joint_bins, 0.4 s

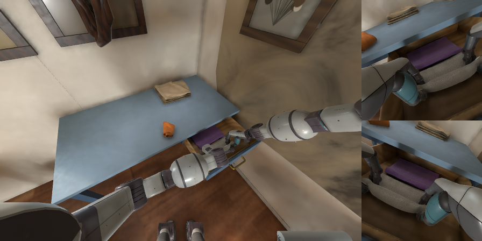R joints 91 50 -146 84 0 8 104, 560 -384 709, -24 10 -97, 86 49 -16, 12, tips 21 42 153, 30 75 155, 6 74 154. L joints 29 4 -69 90 -8 -89 103, 466 -214 708, -3 -25 -97, -86 -49 15, 14, tips 21 -40 153, 30 -75 155, 6 -74 154. Torso joints 569. Base. Head 0 50. Camera 104 0 1544, 64 0 -77, 0 -100 0

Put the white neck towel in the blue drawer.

130 124 128 126 75 131 186 51 128 124 128 128 131 129 128 132 128 129 129 134 128 138 129 123 46 128 131 128 128 126 128 128 126 128 128 128 128 128 128 128
